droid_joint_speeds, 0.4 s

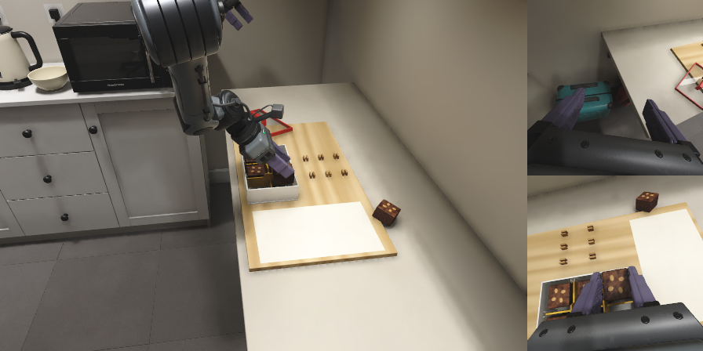R joints -6 65 -74 110 47 -44 -113, 284 -381 101, 63 -22 -75, -33 -94 0, 43. L joints 21 66 -43 84 -36 14 -136, 523 385 221, 49 -54 -68, -74 -67 0, 94. Torso joints 652. Base. Camera -89 -1013 626, 36 71 -61, 89 -45 0

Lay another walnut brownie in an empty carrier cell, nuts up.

[0.01, -0.11, 0.00, -0.18, -0.05, 0.07, 0.05, 0.55, 0.00, 0.00, 0.00, 0.00, 0.00, 0.00, 0.00, 0.00, 0.000, 0.000, 0.000, 0.000]
